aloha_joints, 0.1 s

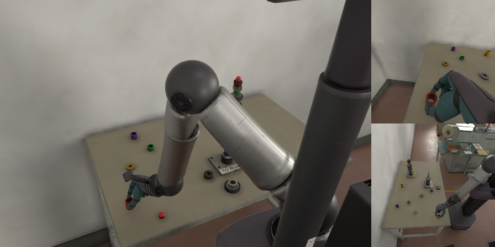R joints -53 47 -14 120 14 -29 51, 445 320 825, 7 48 -88, 99 -15 0, 13, tips 15 27 124, 15 66 125, 6 44 67, -10 40 60, -21 40 54. Torso joints 680. Camera -259 401 1605, 77 -29 -57, -35 -94 1
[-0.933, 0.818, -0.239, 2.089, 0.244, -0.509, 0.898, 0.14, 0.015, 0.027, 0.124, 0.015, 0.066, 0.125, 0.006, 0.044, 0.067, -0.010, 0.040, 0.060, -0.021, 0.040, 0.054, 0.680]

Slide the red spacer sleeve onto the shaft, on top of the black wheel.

[-0.878, 0.700, -0.276, 2.158, 0.228, -0.457, 0.891, 0.00, 0.016, 0.034, 0.123, 0.016, 0.059, 0.124, 0.006, 0.044, 0.064, -0.010, 0.041, 0.057, -0.021, 0.041, 0.052, 0.680]
